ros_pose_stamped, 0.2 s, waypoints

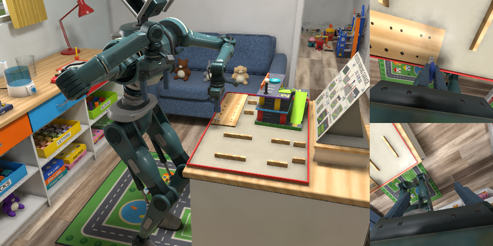R 239 -313 347, 0 -1 -100, -19 -98 1, 110. L 314 146 87, 0 0 -100, 10 -100 0, 11. Base. Camera 794 -1301 800, -37 81 -46, 92 40 -3
right_pose: {position: {x: 0.2389, y: -0.3126, z: 0.3471}, orientation: {x: 0.995, y: -0.097, z: -0.002, w: 0.003}}
right_gripper: {position: 0.1100}
left_pose: {position: {x: 0.3140, y: 0.1460, z: 0.0874}, orientation: {x: 0.999, y: 0.050, z: 0.002, w: 0.001}}
left_gripper: {position: 0.0113}
base: {forward: 0.0000, left: 0.0000, turn_left: 0.000}

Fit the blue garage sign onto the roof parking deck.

right_pose: {position: {x: 0.2387, y: -0.3124, z: 0.3472}, orientation: {x: 0.995, y: -0.097, z: -0.002, w: 0.003}}
left_pose: {position: {x: 0.3222, y: 0.1561, z: 0.1194}, orientation: {x: 0.997, y: 0.080, z: 0.002, w: 0.001}}
left_gripper: {position: 0.0000}
base: {forward: 0.0001, left: -0.0002, turn_left: 0.000}
